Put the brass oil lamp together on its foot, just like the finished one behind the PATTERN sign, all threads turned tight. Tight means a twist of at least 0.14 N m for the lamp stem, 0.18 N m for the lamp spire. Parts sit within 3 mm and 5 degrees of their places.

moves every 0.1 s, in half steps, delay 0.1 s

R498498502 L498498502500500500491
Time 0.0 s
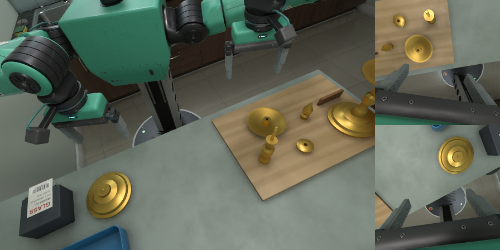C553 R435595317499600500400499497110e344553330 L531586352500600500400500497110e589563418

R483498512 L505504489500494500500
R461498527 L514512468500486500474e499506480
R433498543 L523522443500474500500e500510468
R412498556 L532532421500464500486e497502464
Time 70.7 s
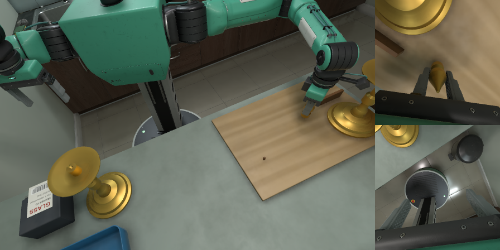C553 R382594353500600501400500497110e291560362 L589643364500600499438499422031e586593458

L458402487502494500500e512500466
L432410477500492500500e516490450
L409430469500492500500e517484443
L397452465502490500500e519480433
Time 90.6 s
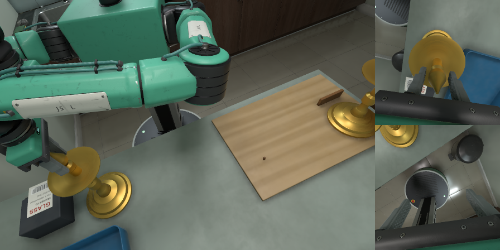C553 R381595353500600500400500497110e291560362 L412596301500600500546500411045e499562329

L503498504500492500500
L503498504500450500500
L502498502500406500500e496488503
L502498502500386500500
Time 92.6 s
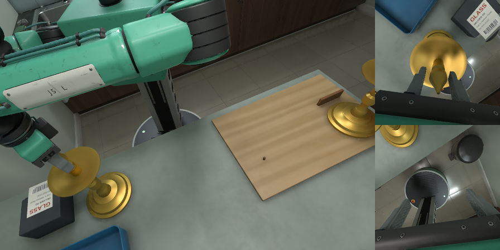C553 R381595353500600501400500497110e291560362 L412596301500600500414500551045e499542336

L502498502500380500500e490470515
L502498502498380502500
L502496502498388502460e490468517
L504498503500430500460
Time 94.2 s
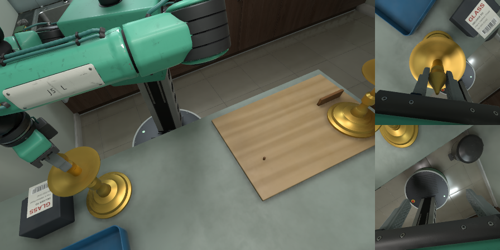C553 R381595353500600500400500497110e291560362 L412596301500600500429500571031e500544335

L506496503502624498500e500530488
L506496503502622498500
L506496503502624498500e499528490
L506496503502624500500
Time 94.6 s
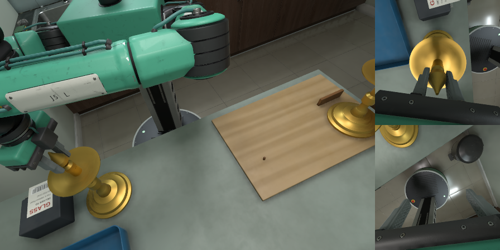C553 R381595353500600500400500497110e291560362 L412597301500600500510500599031e500550332

L506496503502624500500e497526490
L504496501502620498500
L504496501500622498500e495520493
L504496501500622498500
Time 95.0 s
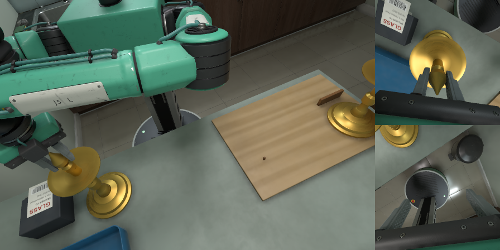C553 R381595353500600500400500497110e291560362 L412597302499600500584501554031e500555331

L504496501500620498500e495518495
L504496501500622498500
L504496501500620498500e493516495
L502496502500620498500
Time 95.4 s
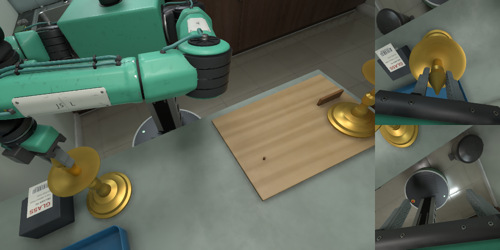C553 R381595353500600501400500497110e291560362 L412597302499600500595501468031e500559330

L502496502500612498500
L502496502500572498500e492506497
L502496502500526498500
hold
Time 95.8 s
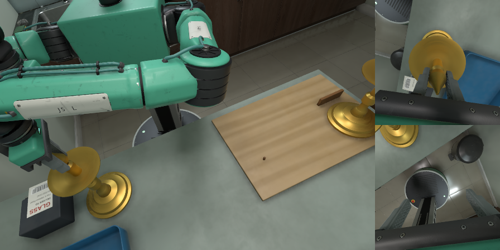C553 R381595353500600500400500497110e291560362 L412597302499600500548501412031e499562329

hold
L502496502498500500514
hold
L502498502500500498500
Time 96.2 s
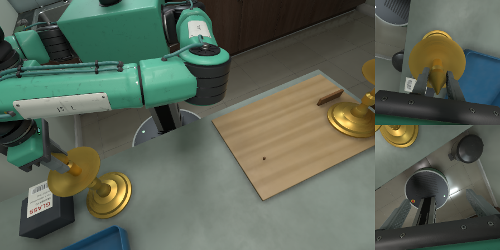C553 R381595353500600500400500497110e291560362 L412597301499600500546500411043e500562329

hold
L501498504500492500500
L503498504500454500500
L503498504498412502500
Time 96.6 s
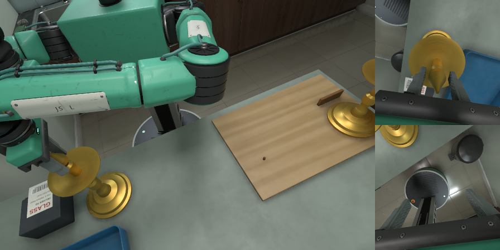C553 R381595353500600500400500497110e291560362 L412597301500600500548500412045e499562329

L502498502498394502500e501486504
L502498502500388500500
L502498502500388500500e499484504
L503500504498390500500
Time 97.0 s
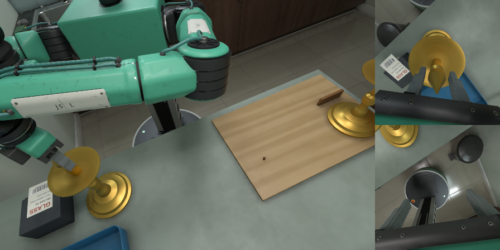C553 R381595353500600500400500497110e291560362 L412596301500600500594500467045e499559330

L503498504498388500500e501482506
L502498502500388502500
L502498502500388502500e501482506
L502498502498390500500
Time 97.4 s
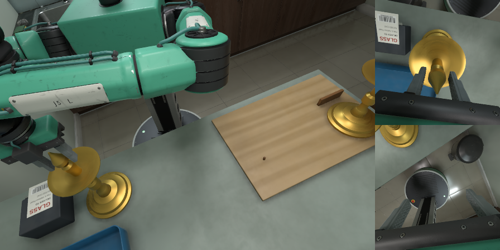C553 R381595354500600500400500497110e291560362 L412597302500600500588500547045e500555331

L503496504498388500500
L503498504500388500500e499482506
L504498501500388502500
L502498502498388502500e497476508
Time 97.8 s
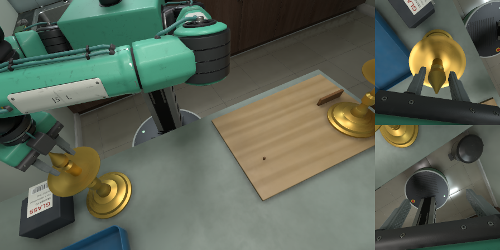C553 R381595353500600500400500497110e291560362 L412597302500600500526500597045e500551332

L502500502500388500500
L502498502500388500500e493476509
L503498504500388500500
L503498504498388500500e495474511
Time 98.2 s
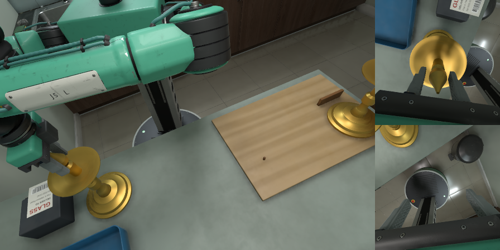C553 R381595354500600500400500497110e291560362 L412597301500600500455500589045e500546334

L503498504498388502500
L502496502498388502500e494474513
L502498502500388500500
L502498502500388500500e490472513
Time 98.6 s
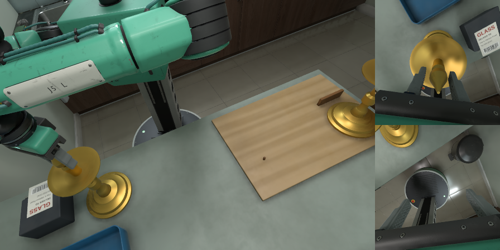C553 R381595353500600501400500497110e291560362 L412597302500600500402500518045e499540337

L502498502498388500500
L502498502498388500500e490470517
L503498504498390502500
L503498504498390502500e488470518
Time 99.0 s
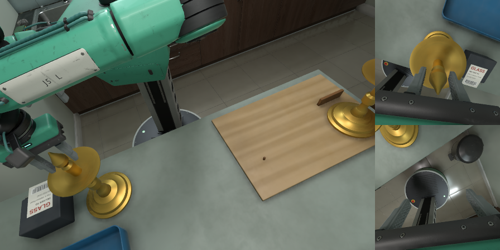C553 R381595353500600500400500497110e291560362 L412597302501600500415500448045e497533340

L503498504500388500500
L502498502500396500460e480472519
L502498502498434500460
L502498502498476500468
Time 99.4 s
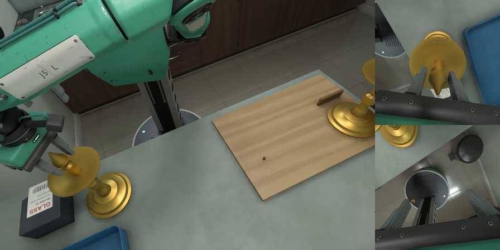C553 R381595354500600500400500497110e291560362 L412597302500600500480500402043e494527345

hold
L504498501500508500500
L502498502500548500500
L503498504500592500500e514530480
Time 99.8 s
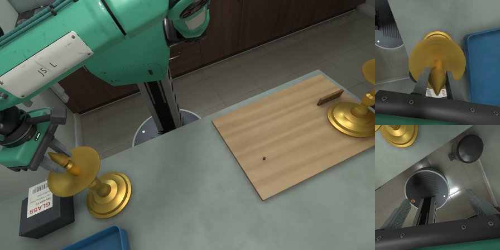C553 R381595353500600500400500497110e291560362 L412597302500600500497500400031e494526345

L503498504500612502500
L503498504502616502500e513538476
L503496504502616500500
L503496506502616500500e507536479
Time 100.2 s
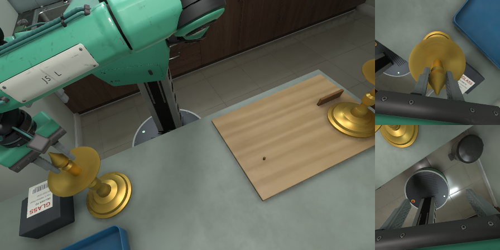C553 R381595353500600501400500497110e291560362 L412597301500600500430500429031e497532341

L503496506502616500500
L503496506502616498500e504536481
L505496507502616498500
L505496507502616498500e500530486
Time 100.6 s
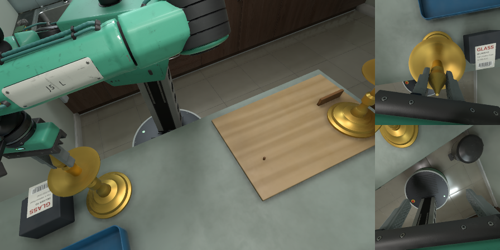C553 R381595353500600501400500497110e291560362 L412597301499600499400499496031e499539337

L505496505502616498500e498528488
L507496505502616498500
L507496505502616498500e498530486
L507496505502616498500
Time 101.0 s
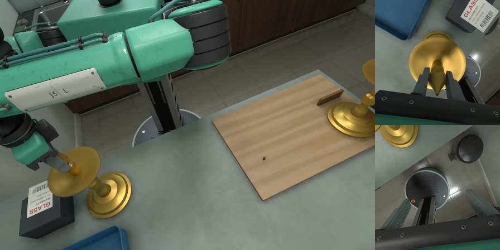C553 R381595353500600500400500497110e291560362 L411597301499600499431500573031e500546334

L507496505500616498500e497524490
L506496503500616498500
L506496503500616498500e495524491
L508496503500616498500
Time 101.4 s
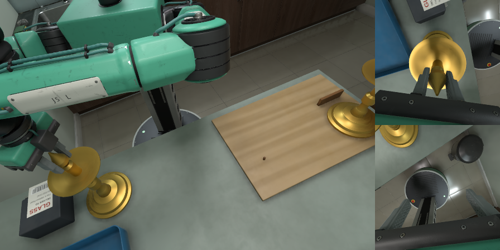C553 R381595353500600501400500497110e291560362 L411597302499600500521500598031e500551332

L506496501500614498500e495518493
L506494501500616498500
L506494501500616498500e495518495
L506494499500616498500
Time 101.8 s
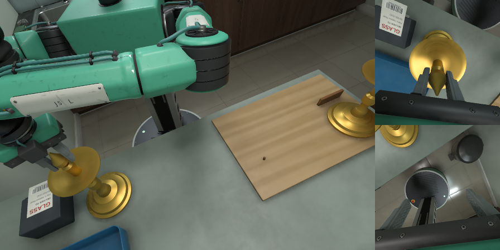C553 R381595354500600500400500497110e291560362 L412597302499600500588501548031e500556330

L504494499500614498500e493516495
L504494499500614498500
L504494499500604498500e494510497
L502494500500590498500
